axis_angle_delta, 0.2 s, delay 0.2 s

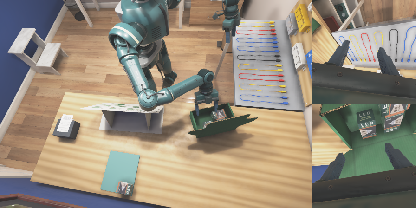R 537 -253 166, 37 -43 -83, 77 64 1, 88. L 467 200 255, 32 -16 -93, 11 99 -13, 62. Base. Camera 552 -627 1035, -30 29 -91, 85 51 -11

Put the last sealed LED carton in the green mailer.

right position: -8.3 -7.3 3.8; rotation: -0.10 0.08 -0.99 3.0
left position: 0.0 0.0 0.0
base: 0.0 0.0 0.0
